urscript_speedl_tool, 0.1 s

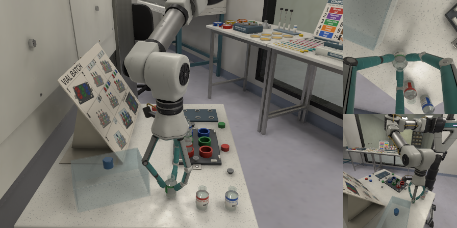R -7 495 608, 0 100 0, 97 0 23, 25, tips 0 -19 199, 16 10 199, -16 9 200. Base. Camera 536, -1 45 90, 100 1 0

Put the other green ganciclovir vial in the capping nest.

speedl(in_tool([0.067, 0.056, -0.144, 0.00, 0.00, 0.00]), a=5)
rq_move(240)
set_thumb([0.000, 0.000, 0.000])
set_index([0.000, 0.000, 0.000])
set_middle([0.000, 0.000, 0.000])
set_base([0.000, 0.000, 0.00])
